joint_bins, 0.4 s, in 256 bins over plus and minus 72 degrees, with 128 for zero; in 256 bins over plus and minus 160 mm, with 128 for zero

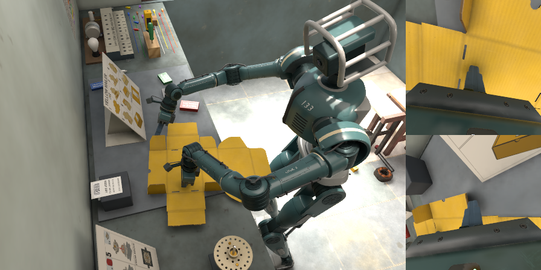R joints 60 26 -55 64 68 -63 31, 657 -142 67, 39 39 -83, 0 -91 -43, 0. L joints 82 24 -101 80 77 -70 59, 547 102 28, 17 0 -98, -1 -100 0, 0. Torso joints 429. Base. Camera 545 846 1148, -6 -67 -74, -100 7 2

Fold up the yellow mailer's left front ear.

129 120 126 127 122 128 136 0 128 128 128 128 128 128 128 0 128 128 128 128
